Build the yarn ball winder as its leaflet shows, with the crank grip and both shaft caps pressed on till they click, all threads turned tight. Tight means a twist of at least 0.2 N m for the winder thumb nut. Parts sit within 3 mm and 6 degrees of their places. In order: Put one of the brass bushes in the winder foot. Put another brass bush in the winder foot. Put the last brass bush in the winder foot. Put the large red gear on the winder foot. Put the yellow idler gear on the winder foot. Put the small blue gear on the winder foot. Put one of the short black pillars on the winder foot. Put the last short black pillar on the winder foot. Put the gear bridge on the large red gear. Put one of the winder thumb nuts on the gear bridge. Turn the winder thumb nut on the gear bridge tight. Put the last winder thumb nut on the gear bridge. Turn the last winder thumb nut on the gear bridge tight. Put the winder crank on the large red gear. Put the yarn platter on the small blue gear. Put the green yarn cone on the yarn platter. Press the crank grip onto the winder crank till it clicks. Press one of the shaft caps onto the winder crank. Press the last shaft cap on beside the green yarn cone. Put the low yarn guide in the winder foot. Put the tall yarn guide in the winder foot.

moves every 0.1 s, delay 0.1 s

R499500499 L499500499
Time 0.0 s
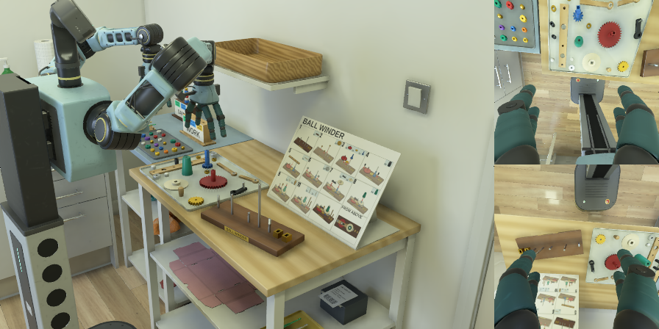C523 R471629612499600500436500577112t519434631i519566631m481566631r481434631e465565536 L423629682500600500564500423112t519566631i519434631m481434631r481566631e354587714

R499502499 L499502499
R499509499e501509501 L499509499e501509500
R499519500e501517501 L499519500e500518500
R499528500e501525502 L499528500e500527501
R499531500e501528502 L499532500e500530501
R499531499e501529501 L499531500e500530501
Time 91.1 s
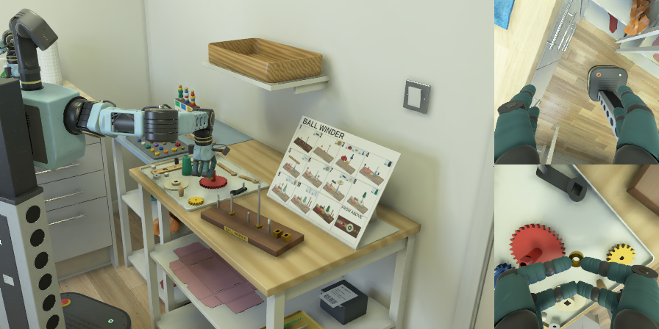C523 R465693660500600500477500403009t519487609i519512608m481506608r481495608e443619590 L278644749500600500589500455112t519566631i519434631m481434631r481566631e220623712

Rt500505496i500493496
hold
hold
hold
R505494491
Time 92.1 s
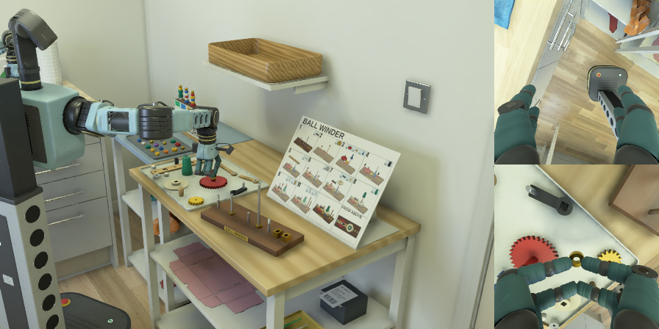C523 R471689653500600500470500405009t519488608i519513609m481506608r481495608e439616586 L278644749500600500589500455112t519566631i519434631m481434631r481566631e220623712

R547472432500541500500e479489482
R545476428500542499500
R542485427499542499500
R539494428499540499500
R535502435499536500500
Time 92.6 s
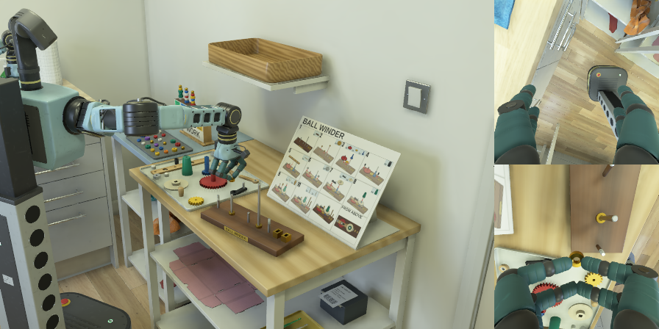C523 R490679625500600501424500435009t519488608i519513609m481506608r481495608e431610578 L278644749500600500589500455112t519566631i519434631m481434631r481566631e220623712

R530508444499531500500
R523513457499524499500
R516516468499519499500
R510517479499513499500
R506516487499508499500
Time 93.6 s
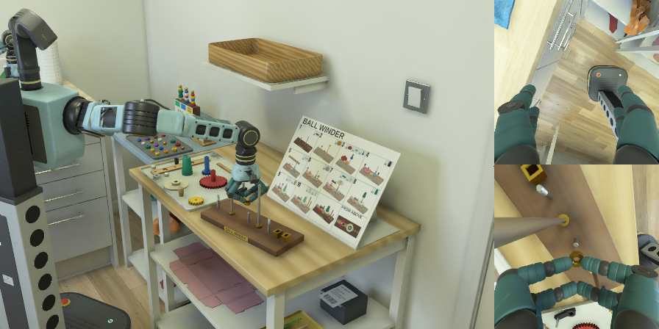C523 R501686604500600500404500471009t519488608i519513609m481506608r481495608e432611579 L278644749500600500589500455112t519566631i519434631m481434631r481566631e220623712

hold
R499500499
R500504497e500504499
R501510494e502506500
R502514494e502507500
R502515494
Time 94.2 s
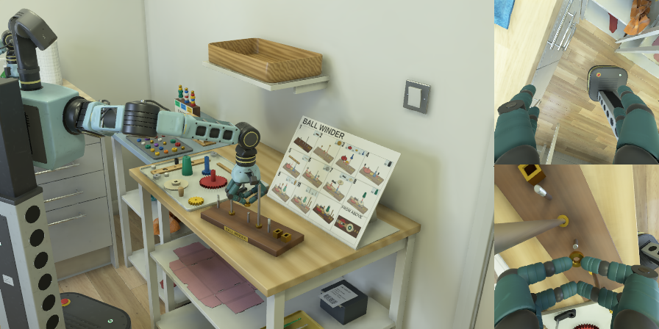C523 R502687604500600500404500471009t519488608i519513609m481506608r481495608e432612579 L278644749500600500589500455112t519566631i519434631m481434631r481566631e220623712

R501513496
R500512498
R499512499
R499514500
R499518500
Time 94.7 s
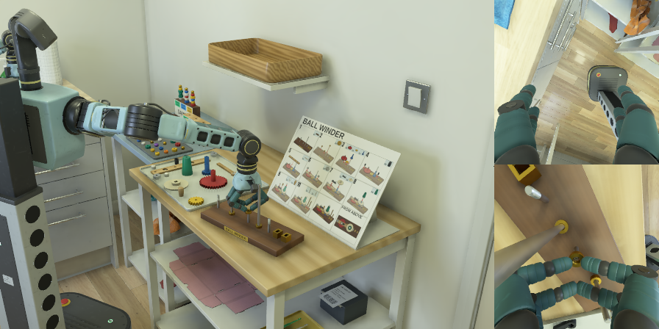C523 R502693602500600500404500472009t519488608i519513609m481506608r481495608e433614580 L278644749500600500589500455112t519566631i519434631m481434631r481566631e220623712

R499520500
R499519500
R499515500
hold
hold
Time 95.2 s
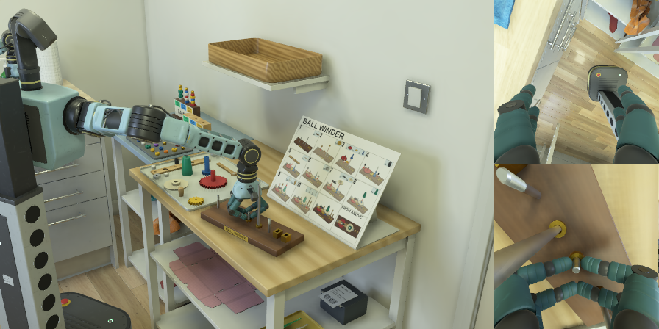C523 R502700602500600500404500472009t519487608i519513609m481506608r481495608e435616581 L278644749500600500589500455112t519566631i519434631m481434631r481566631e220623712

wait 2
Rt500504498i500494496m500495496r500505496
Rt500501500i500498499m500498499r500502499
Rt500499500i500501500m500501500r500499500
Rt500497500i500504500m500503500r500497500
Rt500494500i500506500m500505499r500495499
Rt500489501i500511501m500513500r500487500
Rt500493501i500506501
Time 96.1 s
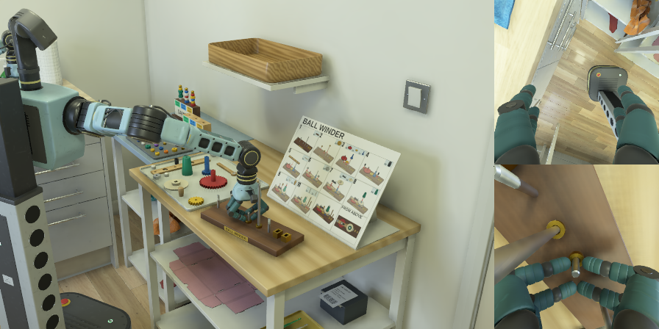C523 R502701602500600500404500472015t519484608i519515608m481509609r481492608e435616581 L278644749500600500589500455112t519566631i519434631m481434631r481566631e220623712

Rt500498501i500502501
hold
hold
R500498500
R500490499
R499480499
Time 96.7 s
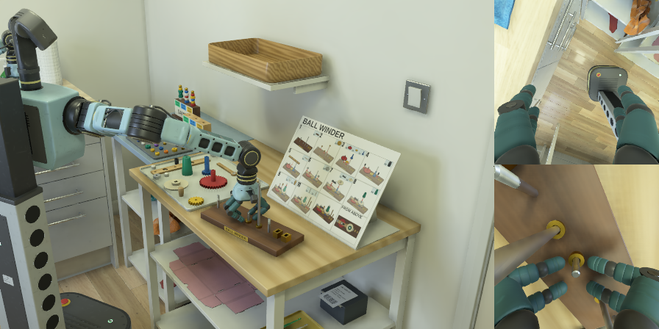C523 R502701602500600500404500472025t519479609i519520609m481520609r481480609e435616581 L278644749500600500589500455112t519566631i519434631m481434631r481566631e220623712

R499471499
R499466500
R499468500
R499473500
R499483500
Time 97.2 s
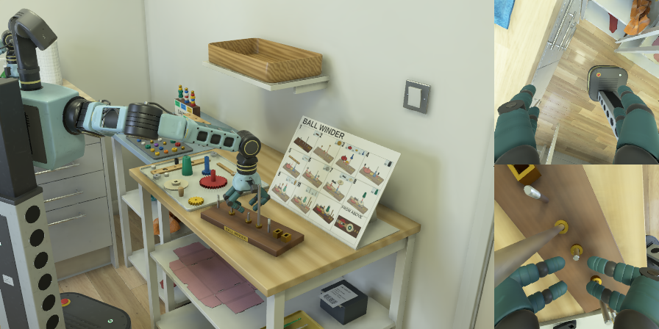C523 R502691602500600500404500472025t519479609i519520609m481520609r481480609e433613580 L278644749500600500589500455112t519566631i519434631m481434631r481566631e220623712

hold
hold
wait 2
Ri500501500
Rt500495507i500506507m500506507r500494507
Rt500482517i500519518m500520518r500480518
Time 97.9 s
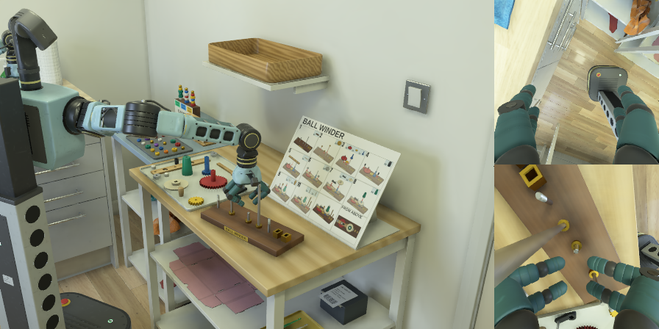C523 R502687602500600500404500472025t519479609i519520609m481520609r481480609e432612579 L278644749500600500589500455112t519566631i519434631m481434631r481566631e220623712

Rt500467520i500535521m500535521r500465521
Rt500463514i500535515m500535516r500465516
Rt500476506i500529506m500529506r500471506
Rt500487500
hold
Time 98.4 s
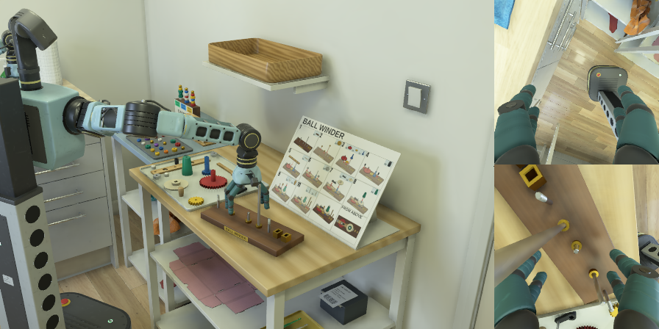C523 R502687602500600500404500472103t519439632i519559632m481559632r481441632e432612579 L278644749500600500589500455112t519566631i519434631m481434631r481566631e220623712

hold
R499488499500496500500t500505500i500495500m500494500r500506500e497501497
R497477500500491500500t500512500i500488500m500488500r500512500
R495465502500486500500t500512500m500489500r500512500
R491459508500481500500t500511499i500490499m500490499r500511499
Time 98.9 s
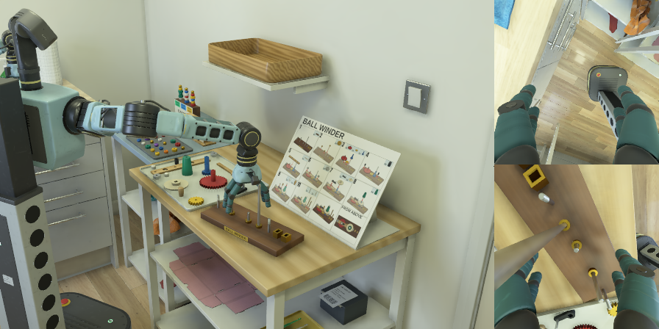C523 R502685602500600500405500469104t519440631i519561632m481561632r481439631e432612579 L279644749500600500589500455112t519566631i519434631m481434631r481566631e220623712

R485461523500477500500t500511500i500490500m500490500r500511500
R478467540500473500500t500512500i500490500m500489500r500512500
R473478558500468500500t500513500i500489500m500488500r500512500
R469489571500465500500t500512500i500490500m500489500r500512500e507503505
R466499578500462500500t500512500i500490500m500489500r500512500e514509509
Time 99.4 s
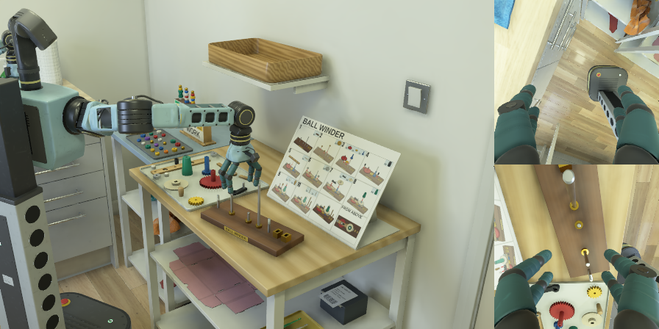C523 R497672612500600500419500442070t519459631i519545632m481545631r481457631e429609577 L278644749500600500589500455112t519566631i519434631m481434631r481566631e220623712

R464506581501461500500t500512500i500489500m500489500r500512500
R462511581501461501500t500512500i500489500m500488500r500512500
R461515581501462501500t500505500i500488500m500488500r500512500
R460517581501470501500t500505500i500488500m500489500r500505500
R461518580501479500500i500494500m500494500r500505500
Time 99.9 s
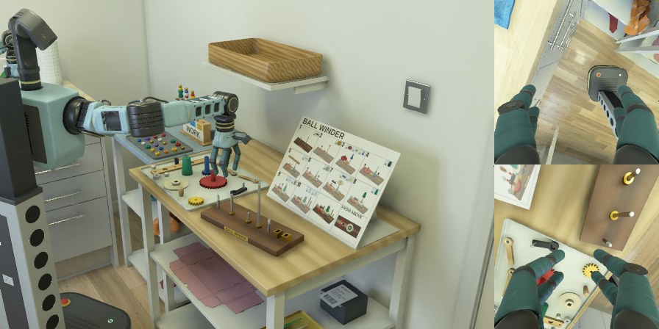C523 R484674642500600499456500410037t519477631i519530632m481528632r481474631e436613583 L278644749500600500589500455112t519566631i519434631m481434631r481566631e220623712

R464518577t500501500i500497499m500498499r500502500
R468519571t500505499i500493498m500493498r500509498
R473520560t500501500i500497500m500498500r500502500
R478521548t500499500
R485520533t500498500i500501500
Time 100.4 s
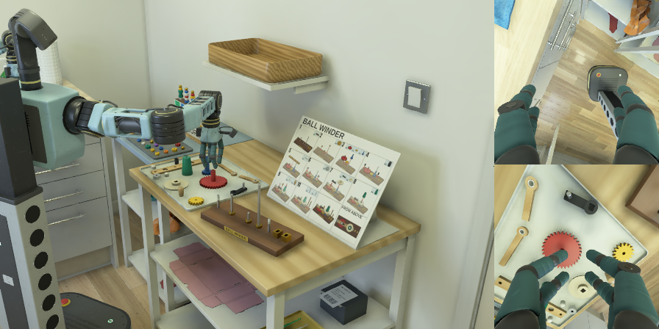C523 R471681670500600499473499404023t519481631i519520631m481519630r481481631e448623597 L278644749500600500589500455112t519566631i519434631m481434631r481566631e220623712

R490518520t500499500m500501500r500498500
R495512510
hold
hold
hold
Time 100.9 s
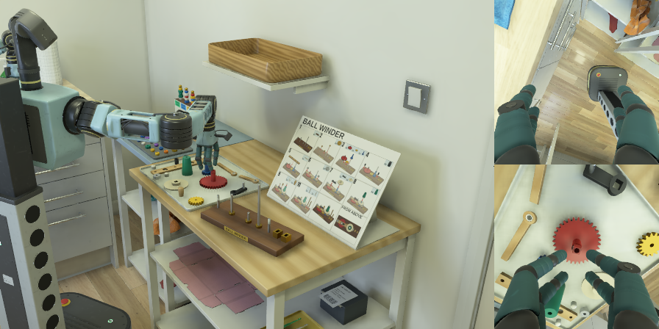C523 R467687679500600500473500404026t519479631i519521631m481521631r481479631e451629604 L278644749500600500589500455112t519566631i519434631m481434631r481566631e220623712

hold
R499507499500499500500
R499513498
R499519498500499501500
R500520498
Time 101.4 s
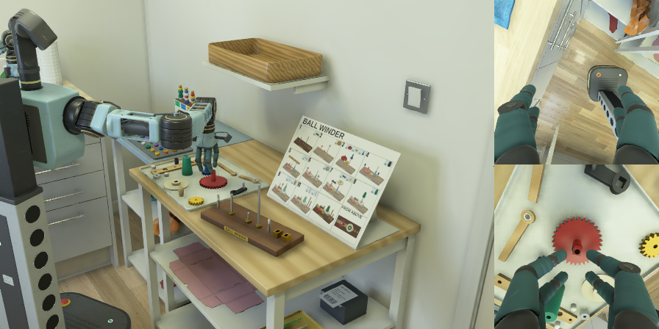C523 R467689679500600500474500404026t519479631i519521631m481521631r481479631e451629604 L278644749500600500589500455112t519566631i519434631m481434631r481566631e220623712

R500518498
R500514499
R499509499
hold
hold
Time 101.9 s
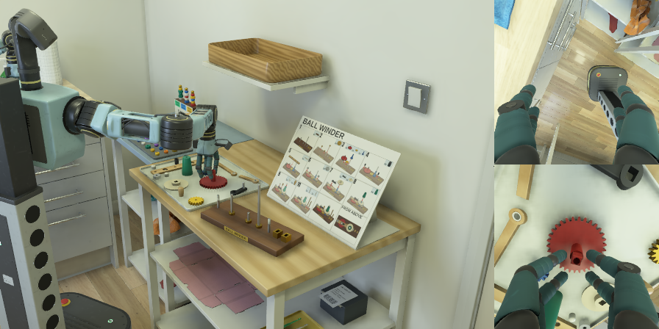C523 R467695678499600500474500403026t519479631i519521631m481521631r481479631e451630605 L278644749500600500589500455112t519566631i519434631m481434631r481566631e220623712

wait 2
Rt500504500i500496500m500495500r500505500
hold
Rt500505500i500496500m500495500
Rt500505500i500496500m500495500r500505500
Rt500504500i500496500m500495500r500505500
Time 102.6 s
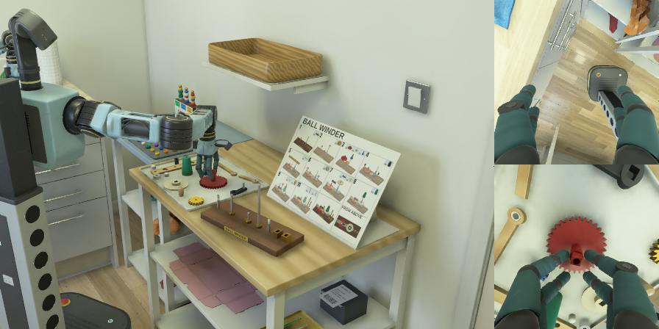C523 R467696678499600500474500403017t519484631i519517631m481516631r481483631e451630605 L278644749500600500589500455112t519566631i519434631m481434631r481566631e220623712

Rt500500501i500496500m500495500
Rt500499500i500501500m500495500r500505500
Rm500495500r500505500
Rm500495500r500505500
Rm500495500r500505500
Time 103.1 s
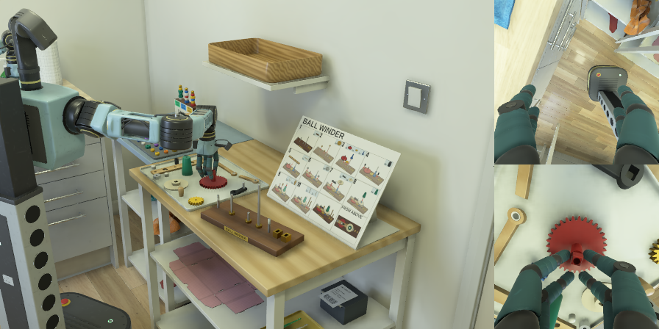C523 R467696678500600500474500403017t519484631i519517631m481510631r481489631e451630605 L278644749500600500589500455112t519566631i519434631m481434631r481566631e220623712

Rm500496500r500505500
Rt500504499i500495499m500496498r500504498
Rt500509497i500487496m500489495r500510495
Rt500513495i500481493m500483491r500516491
Rt500510496i500485494m500486493r500514493
Rt500510496i500485494m500486492r500514493
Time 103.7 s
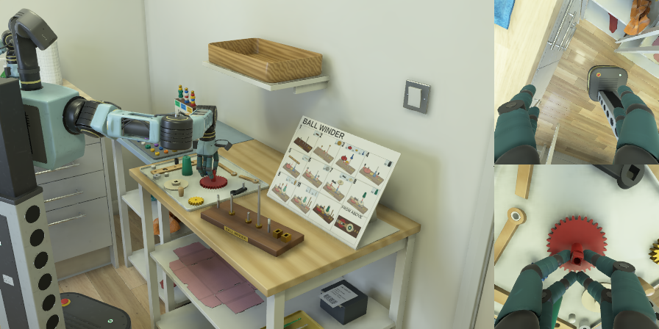C523 R467696678499600500474500403012t519486631i519515631m481505631r481494630e451630605 L278644749500600500589500455112t519566631i519434631m481434631r481566631e220623712

Rm500485492
Ri500484493r500515492
hold
Rt500511496i500483493m500485492
Rr500516492
R500497499m500484491
R500492499
R502486494
R504479486
R509471472500501499500
R514463457500503500500
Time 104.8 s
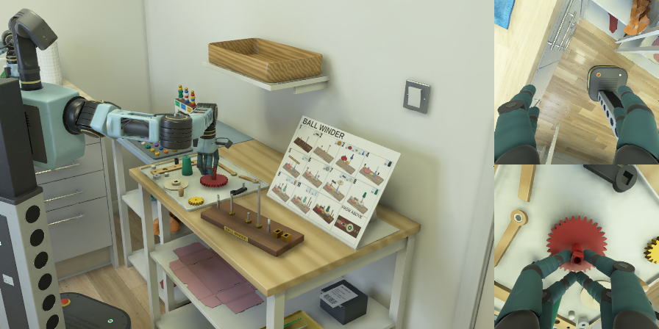C523 R468693677499600500474500403012t519487631i519515631m481505630r481494630e451628603 L278644749500600500589500455112t519566631i519434631m481434631r481566631e220623712

R519457444500505500500e476467461
R522453436500507500500e470467458
R522453432500508500500e465471457
R521455428500508500500
R520460425500508500500
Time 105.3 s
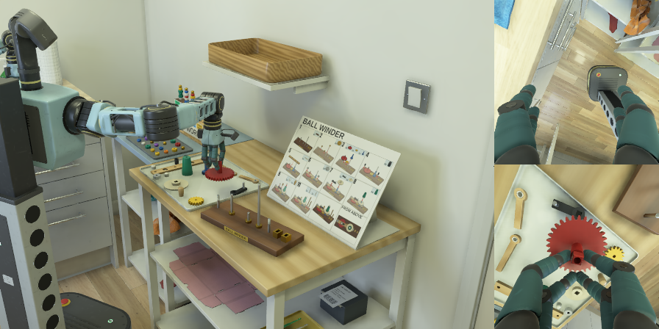C523 R474677658500600500468500405012t519487631i519515631m481505630r481494630e442617589 L278644749500600500589500455112t519566631i519434631m481434631r481566631e220623712

R520466422499508500500
R518474421499508500500
R517480424499508500500
R515488432499507500500
R513495442
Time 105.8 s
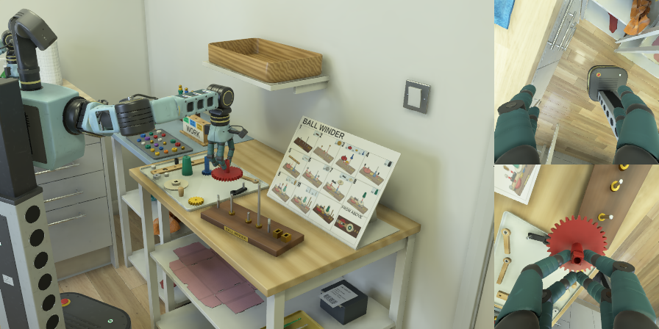C523 R482665630500600501458501409012t519487631i519515631m481505630r481494630e427609576 L278644749500600500589500455112t519566631i519434631m481434631r481566631e220623712

R510503455499504500500
R506509470
R503510483
hold
hold
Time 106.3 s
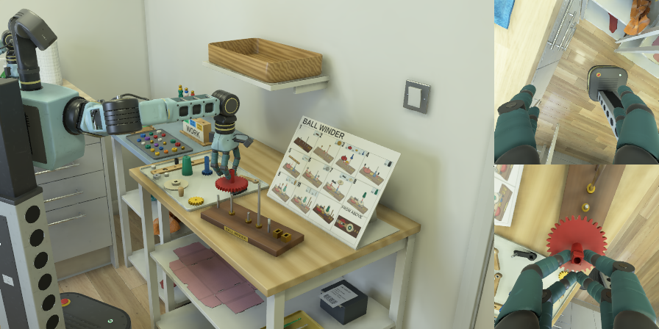C523 R486666613500600500454500411012t519487631i519515631m481505630r481494630e421607573 L278644749500600500589500455112t519566631i519434631m481434631r481566631e220623712

hold
hold
R499507502e502505499
R499514503500501500500
R499518503
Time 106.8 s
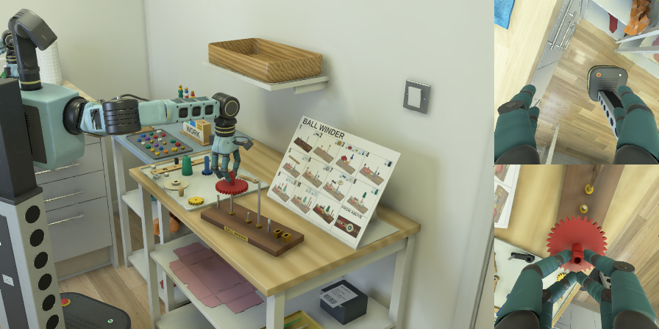C523 R486668613500600500453500412012t519487631i519515631m481505630r481494630e422608572 L278644749500600500589500455112t519566631i519434631m481434631r481566631e220623712

R499517502
R499515501
R499515500
R499521500
R499529500
